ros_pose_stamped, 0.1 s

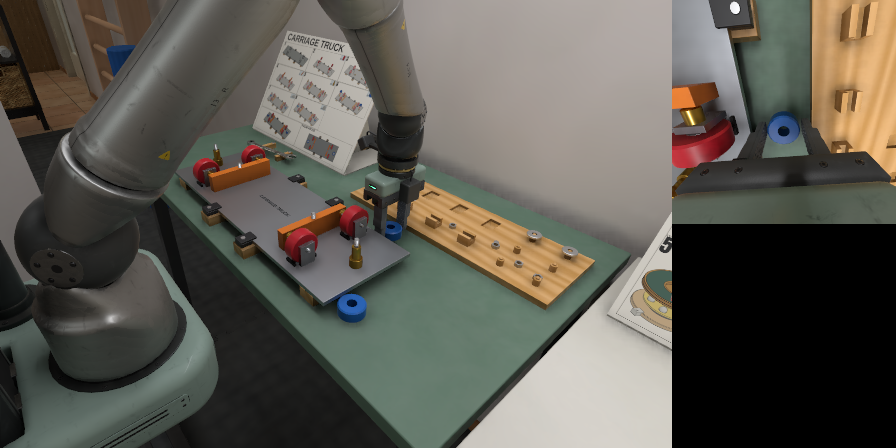R 517 -25 -11, 0 0 -100, 100 2 0, 49. Base. Camera 27 -465 423, 53 65 -55, 78 -62 1
pose: {position: {x: 0.5173, y: -0.0253, z: -0.0108}, orientation: {x: 0.699, y: 0.715, z: -0.001, w: 0.000}}
gripper: {position: 0.0490}
base: {forward: 0.0000, left: 0.0000, turn_left: 0.000}

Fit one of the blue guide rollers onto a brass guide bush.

pose: {position: {x: 0.5170, y: -0.0253, z: -0.0109}, orientation: {x: 0.698, y: 0.716, z: -0.001, w: 0.000}}
gripper: {position: 0.0340}
